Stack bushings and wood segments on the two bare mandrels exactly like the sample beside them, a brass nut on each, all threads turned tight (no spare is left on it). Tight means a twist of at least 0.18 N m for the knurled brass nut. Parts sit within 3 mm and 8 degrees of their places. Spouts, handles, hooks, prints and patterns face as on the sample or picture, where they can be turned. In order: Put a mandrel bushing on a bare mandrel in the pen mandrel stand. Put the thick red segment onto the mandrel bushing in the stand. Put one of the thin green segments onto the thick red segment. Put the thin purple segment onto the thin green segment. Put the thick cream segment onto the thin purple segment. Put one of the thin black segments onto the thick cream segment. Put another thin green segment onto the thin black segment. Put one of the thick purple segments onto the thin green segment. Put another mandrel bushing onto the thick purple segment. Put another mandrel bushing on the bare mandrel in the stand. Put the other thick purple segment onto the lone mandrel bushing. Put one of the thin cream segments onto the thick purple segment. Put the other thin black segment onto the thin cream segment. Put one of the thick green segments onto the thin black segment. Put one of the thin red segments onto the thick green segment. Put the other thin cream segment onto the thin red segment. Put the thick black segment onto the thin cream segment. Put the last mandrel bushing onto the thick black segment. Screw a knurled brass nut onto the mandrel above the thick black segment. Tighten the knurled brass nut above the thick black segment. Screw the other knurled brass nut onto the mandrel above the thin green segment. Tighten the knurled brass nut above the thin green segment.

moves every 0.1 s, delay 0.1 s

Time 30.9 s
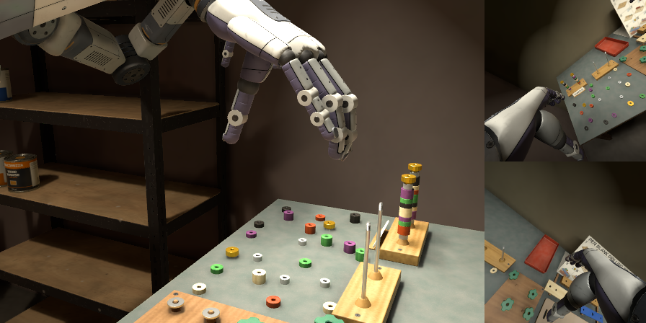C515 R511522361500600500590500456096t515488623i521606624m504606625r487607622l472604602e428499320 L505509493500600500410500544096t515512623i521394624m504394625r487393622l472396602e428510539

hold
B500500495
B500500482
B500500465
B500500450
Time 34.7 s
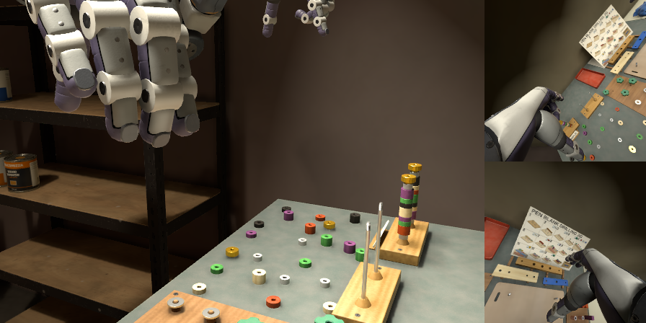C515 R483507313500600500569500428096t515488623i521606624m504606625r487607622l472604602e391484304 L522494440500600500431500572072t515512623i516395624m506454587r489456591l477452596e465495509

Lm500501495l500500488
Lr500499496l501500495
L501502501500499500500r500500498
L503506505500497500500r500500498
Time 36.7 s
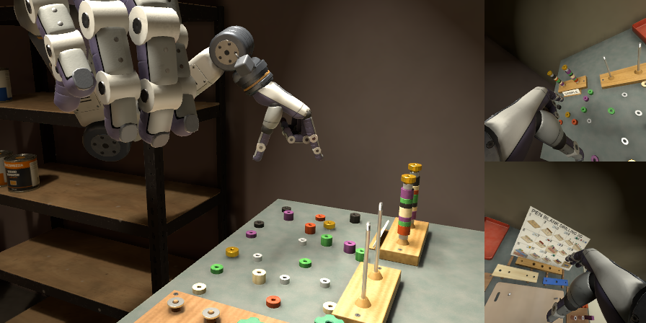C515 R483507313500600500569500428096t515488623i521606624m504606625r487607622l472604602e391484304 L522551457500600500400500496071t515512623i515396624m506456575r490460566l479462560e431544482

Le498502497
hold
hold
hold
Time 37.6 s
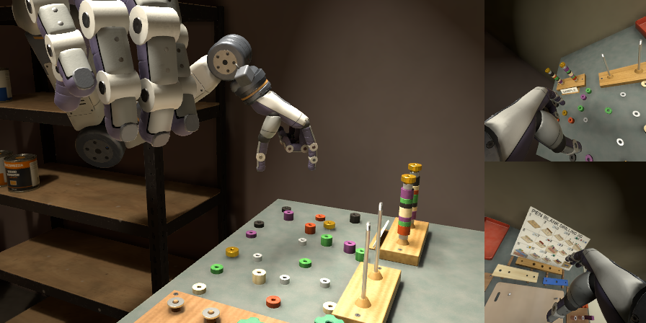C515 R483507314500600500569500428096t515488623i521606624m504606625r487607622l472604602e390484304 L522555455500600500400500492053t515501624i515408625m506456575r490460566l479462560e430546479

L507517480500491500500t501487483i501511484
L508519478500490500500t500490485i501510490
L507519478500489500500t500489490i501510497
L507518478500489500500t501489496i501510499
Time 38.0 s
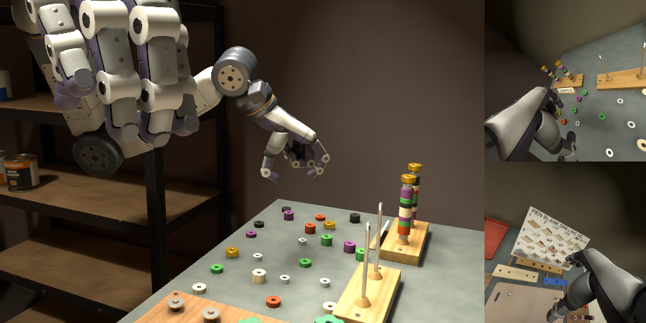C515 R483507313500600500569500428096t515488623i521606624m504606625r487607622l472604602e390484304 L524561447500600500402500481031t516486610i516423608m506456575r490460566l479462560e431549471

L507517479500489500500t502490499i501505500
L507517480500489500500t500500499i500502499l500499499
L507517481500489500500t500495498i501508496m500500497r500500498l500499498
L507517481500489500500t500501500i500502500m500500499r499500500l500499500
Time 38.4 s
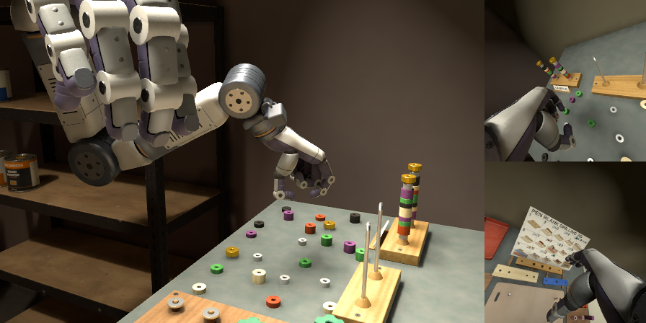C515 R483507313500600500569500428096t515488623i521606624m504606625r487607622l472604602e391484304 L527568439500600500406500466016t517475606i517432608m506456575r490460566l479461560e433551461

L507517481500489500500t501498501i500500501r500500501e508500485
L506517480500489500500t500499500i500500501r500500501l500500501e511498492
L506518481500489500500t500491497i501508496m500500498r500500498l500500498e510499489
L507519481500489500500t500498499i500502499m500500501r500500499l500501500e509500481
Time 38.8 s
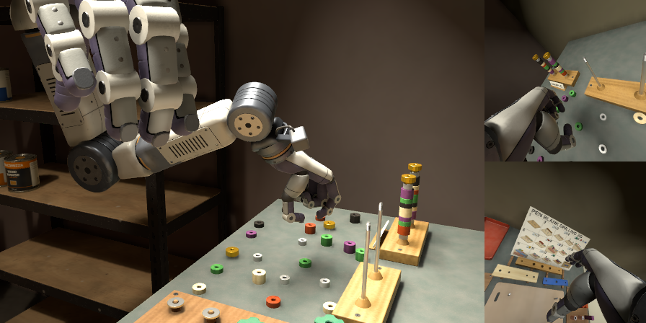C515 R483507313500600500569500428096t515488623i521606624m504606625r487607622l472604602e390484304 L530575431500600500412500452014t517474606i518434607m506457573r490460566l479460560e436551454

L507520480500489500500t500501501i499497501r500500501e510499483
L507520480500489500500i499494503e513497487
L506520482500489500500r500500501e512496487
L505518485500491500500e509497485
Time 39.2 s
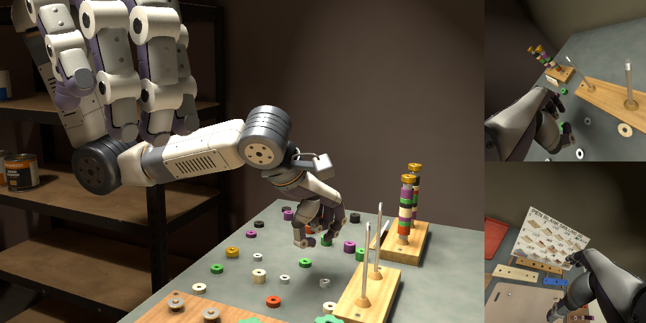C515 R483507313500600500569500428096t515488623i521606624m504606625r487607622l472604602e391484304 L532582423500600500420500440012t517472606i517434607m506457574r490460566l478461560e441551448

L504516487500493500500e508497490
L503513491500496500500e508498498
L502509496500497500500e507498503
hold
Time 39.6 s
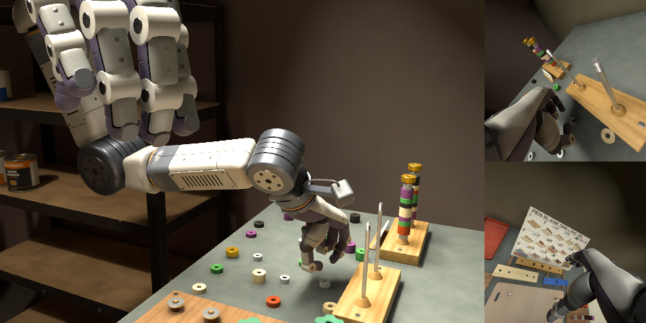C515 R483507313500600500569500428096t515488623i521606624m504606625r487607622l472604602e390484304 L534589418500600500427500432013t517473606i517433608m506457574r490460566l478461560e444550444

hold
L500500500
hold
hold
L499505500
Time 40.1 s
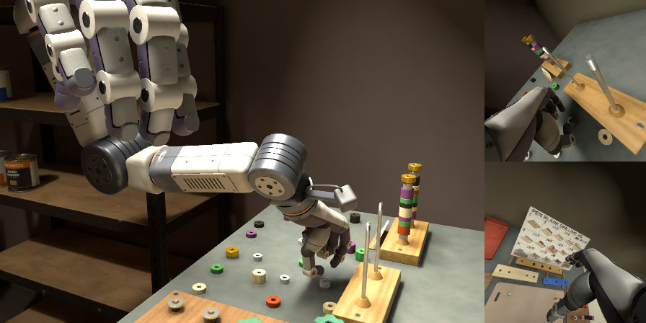C515 R483507313500600500569500428096t515488623i521606624m504606625r487607622l472604602e391484304 L534590418500600500428499431013t517473606i517433608m506457574r490460566l478461560e445549445

L499509501
L498512501
L500511500
L500510500
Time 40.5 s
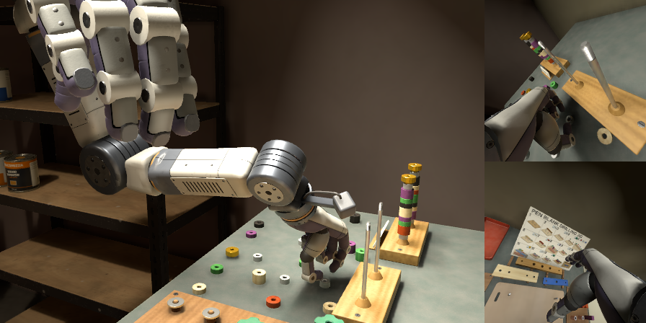C515 R483507313500600500569500428096t515488623i521606624m504606625r487607622l472604602e391484304 L534593418500600500428499431013t517473606i517433608m506457574r490460566l478461560e445550445

L500509500
L500507500
L500505499
hold
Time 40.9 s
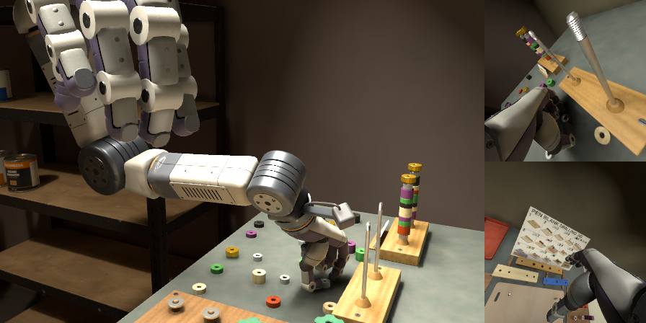C515 R483507313500600500569500428096t515488623i521606624m504606625r487607622l472604602e391484304 L534596418500600500428499431013t517473606i517433608m506457574r490460566l478461560e444550445

hold
L500501500
hold
hold
Lt500495500i500505500
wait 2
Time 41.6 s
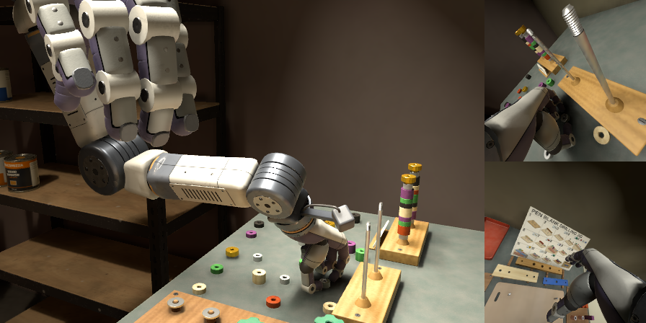C515 R483507313500600500569500428096t515488623i521606624m504606625r487607622l472604602e390484304 L534597418500600500428500431012t517473606i517434608m506457574r490460566l478461560e444550445

Li500505500
Lt500499500
Lt500502500i500505500
Li500501500
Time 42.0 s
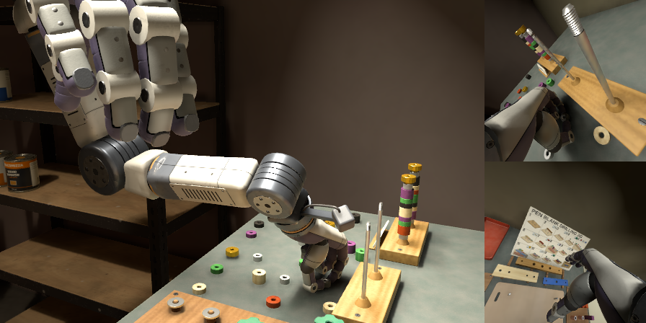C515 R483507313500600500569500428096t515488623i521606624m504606625r487607622l472604602e391484304 L534597418500600500428500431005t517468607i518439608m506457574r490460566l478461560e444550445

Lt501498498i501502498m500500498r500500498l501499499
Lt501496498i501503498m500500497r500500497l501500497
Lm500500497
Lt500496499i500504499m500500497r500500497l501500497
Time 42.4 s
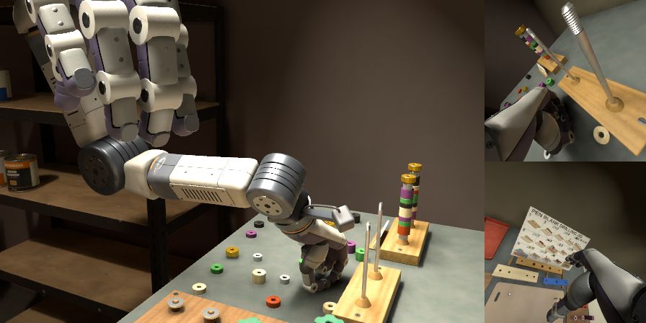C515 R483507313500600500569500428096t515488623i521606624m504606625r487607622l472604602e390484304 L534597418500600500428499431005t518468606i519440607m506457573r490460565l479461559e444550445

Lm500500497r500500497l501499497
Lm500500497
Lm500500497r500500497l500500498
Li501505498m500500497r500500497l500500498
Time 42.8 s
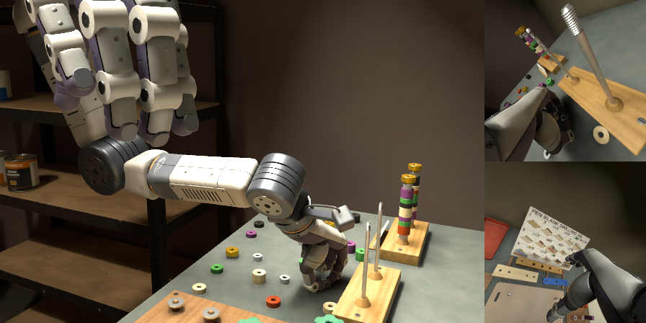C515 R483507313500600500569500428096t515488623i521606624m504606625r487607622l472604602e390484304 L534597418500600500428500431004t518467606i518440607m506456569r490460561l479460555e444550445

hold
Lm500500497r500499498l500499498
hold
L500501501
Lm500499498r499499499l500499499
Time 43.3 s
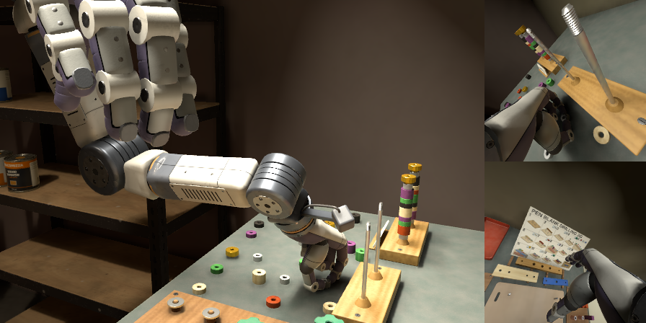C515 R483507313500600500569500428096t515488623i521606624m504606625r487607622l472604602e391484304 L534597418500600500428500431004t518467606i518440607m506456565r491460558l479460552e444550445

hold
hold
L500497500r500499499l500499499
L500491499500501500500
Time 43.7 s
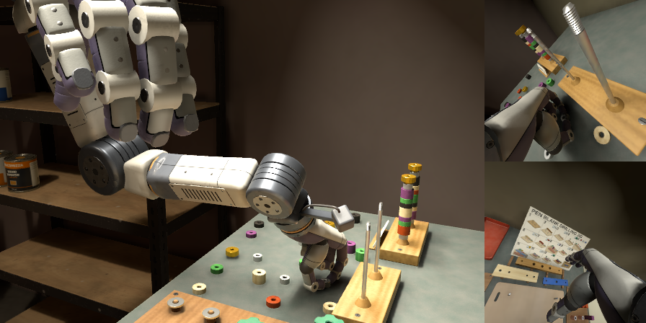C515 R483507313500600500569500428096t515488623i521606624m504606625r487607622l472604602e390484304 L534597418500600500428500431004t518467606i518440607m506455563r490459557l478459551e444550445

L498478497500503500500
L497467494500506500500
L497455487500510500500
L500448481500512500500e512495502
